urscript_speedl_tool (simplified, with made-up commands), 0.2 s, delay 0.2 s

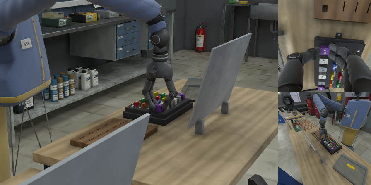R 86 547 1762, 1 100 0, -87 1 49, 22, tips 0 -23 175, 15 22 178, -15 23 178. Base. Camera 624, 0 27 96, 100 -1 0

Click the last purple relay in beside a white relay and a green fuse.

speedl(in_tool([-0.004, 0.000, -0.022, 0.01, -0.01, 0.00]), a=5)
rq_move(242)
set_thumb([0.000, 0.000, 0.000])
set_index([0.000, 0.000, 0.000])
set_middle([0.000, 0.000, 0.000])
set_base([0.000, 0.000, 0.00])
